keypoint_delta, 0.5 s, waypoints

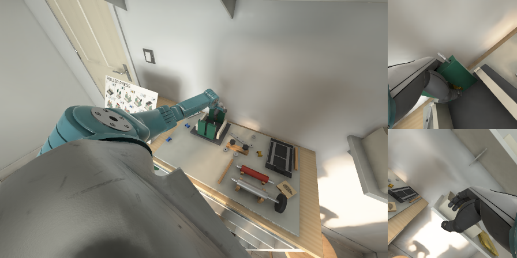R 509 319 -45, 21 88 42, 39 -47 79, 40, tips 15 19 124, 24 74 126, 6 74 125. L 147 557 631, 1 100 -1, -48 0 -88, 23, tips 16 -27 124, 24 -64 125, 7 -65 125. Base. Head 51 47. Camera 1502, 0 73 68, 100 0 0

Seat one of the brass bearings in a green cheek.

R500500500502498503498503496t500499500i500500500m500499500 L501493500494499491505500508t500506500i500494500m500494500 B500500500
